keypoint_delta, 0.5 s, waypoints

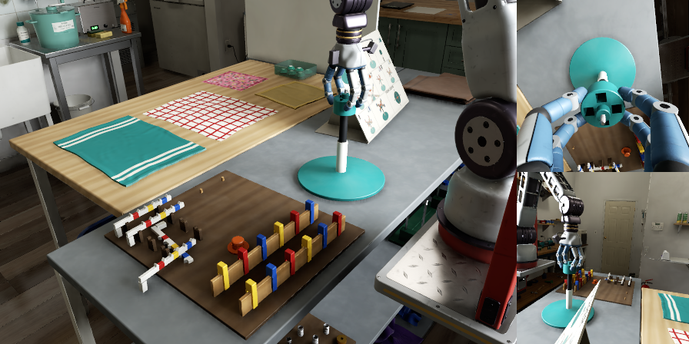R 204 409 1082, 0 100 -1, 54 -1 -84, 39, tips 19 -28 146, 18 27 146, -18 27 146, -18 -27 146. Base. Camera 1499, -2 49 87, 100 4 0

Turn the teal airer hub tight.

R500498500492500501507500500t500497500i500502499m500503500r500498499 B500500500
